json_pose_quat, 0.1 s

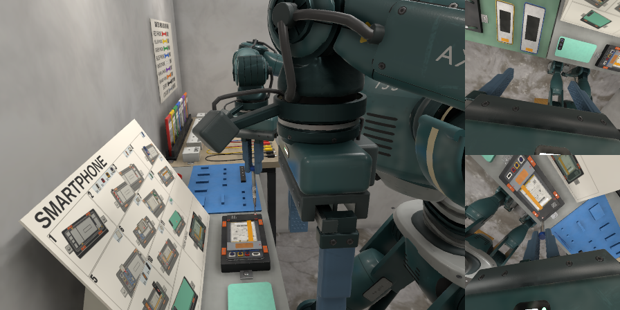R 327 -95 971, 0 0 -100, 88 -48 0, 13. L 301 315 1051, 0 0 -100, 0 -100 0, 110. Base. Camera 368 562 1248, 1 -94 -35, -100 1 -5
{"right": {"position": [0.327, -0.095, 0.971], "rotation": [0.001, -0.859, -0.512, 0.001], "gripper": 0.013}, "left": {"position": [0.301, 0.315, 1.051], "rotation": [0.000, 1.000, 0.000, 0.000], "gripper": 0.110}, "base": [0.000, 0.000, 0.000]}

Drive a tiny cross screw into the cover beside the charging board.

{"right": {"position": [0.327, -0.095, 0.970], "gripper": 0.000}}
